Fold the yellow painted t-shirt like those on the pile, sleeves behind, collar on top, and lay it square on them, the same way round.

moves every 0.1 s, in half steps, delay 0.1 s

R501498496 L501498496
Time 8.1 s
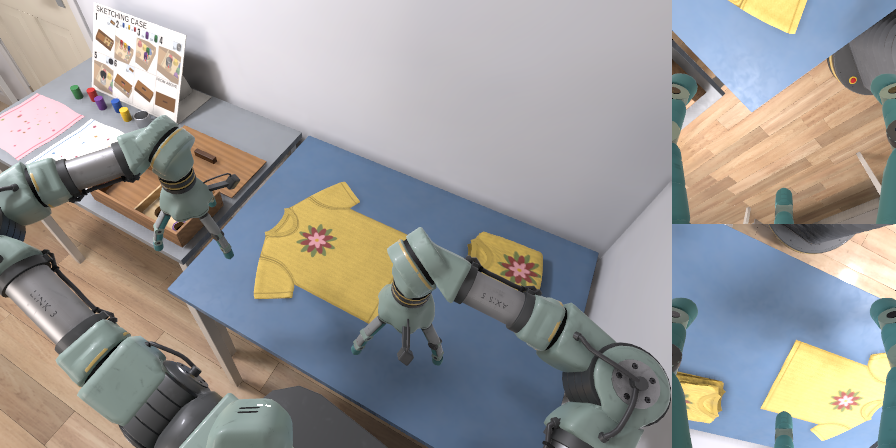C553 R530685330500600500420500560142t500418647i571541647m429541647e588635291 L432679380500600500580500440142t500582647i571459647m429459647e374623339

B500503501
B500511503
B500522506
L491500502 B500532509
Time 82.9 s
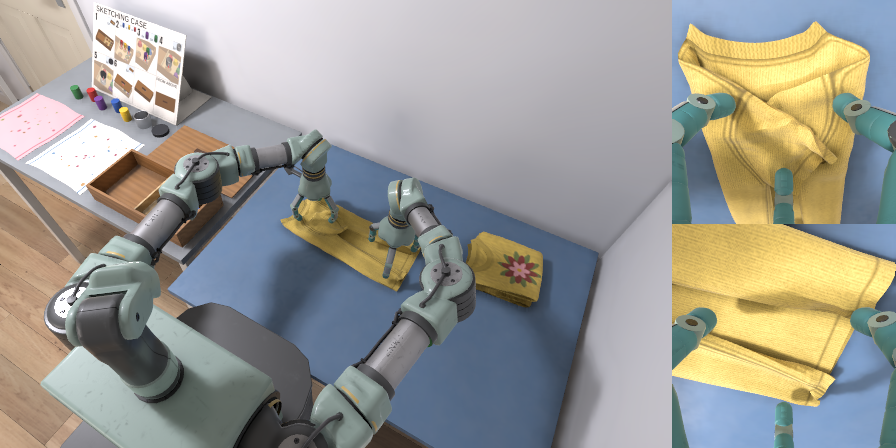C553 R539743412497600502573504432118t500433647i558533647m442533647e550668342 L488743447502600499509501600088t500552647i545474647m455474647e424677414

R497510506500474498500 L494512497498492500500
R497508506502478498500 L494510497500494498500
R499506504502482500500 L496506497500494498500
L496502497
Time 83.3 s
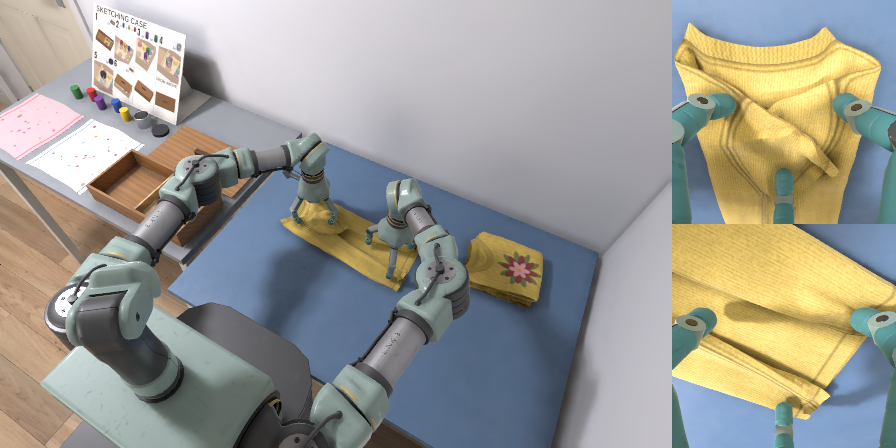C553 R539746413497600502583503444118t500433647i558533647m442533647e548670343 L487746447503600498505502600088t500552647i545474647m455474647e424678414

R498500498 L498500498
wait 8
R501498496 L498498498
R499500496 L498500498
L498502498
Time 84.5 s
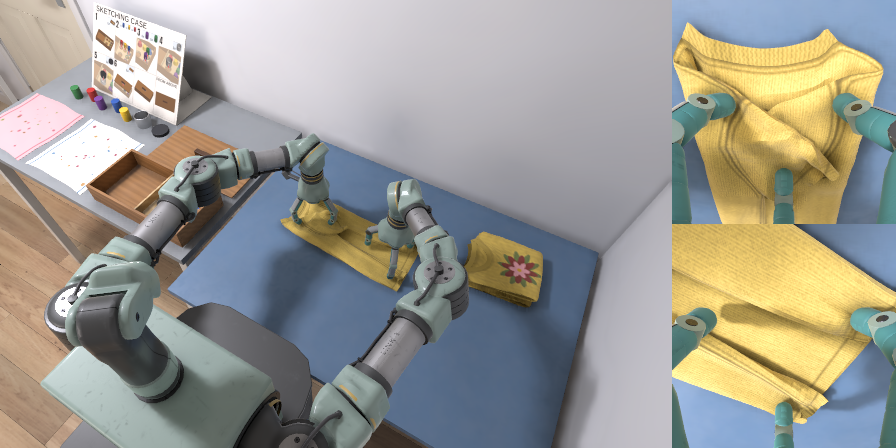C553 R539746414496600502585504447118t500433647i558533647m442533647e548671344 L487746447503600498504502600088t500552647i545474647m455474647e423679414

L499502496
L499502496
R498500498 L499502496
hold
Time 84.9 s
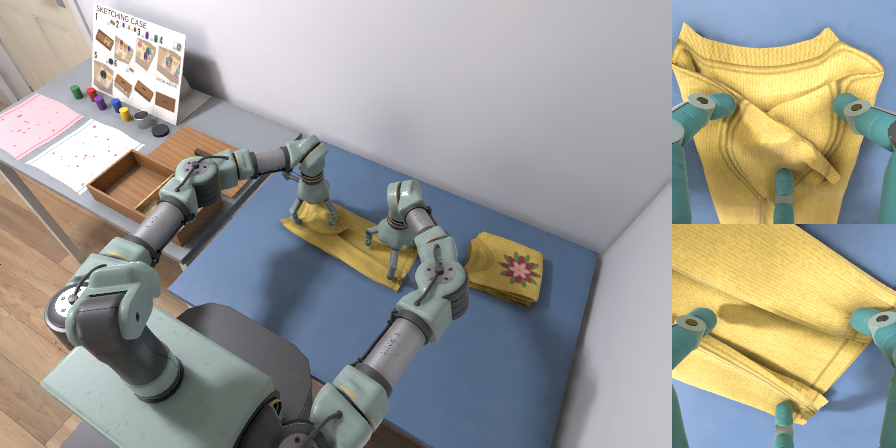C553 R539747413496600502585504447118t500433647i558533647m442533647e548671343 L487747447503600498504502600088t500552647i545474647m455474647e423680414

L498502498
hold
L498502498
Lm499500500
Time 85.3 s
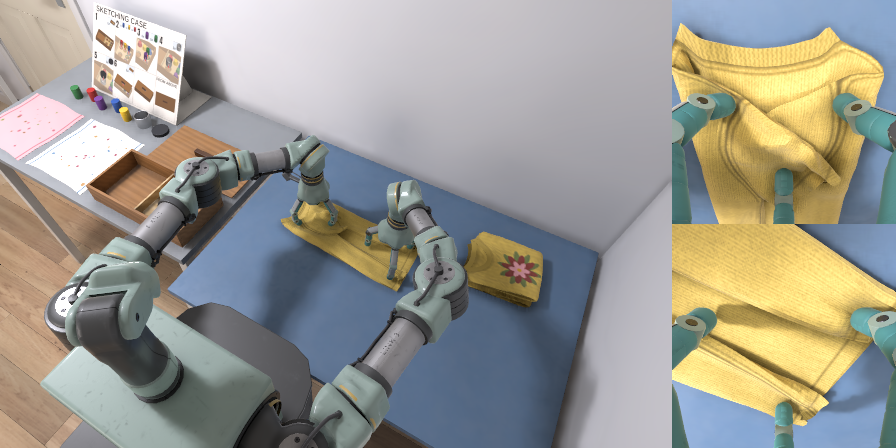C553 R539747414496600502585504447118t500433647i558533647m442533647e548671344 L487748447503600498504502600088t500552647i545474647m455474647e423680414

R499500496
L497500495
hold
Ri500501500
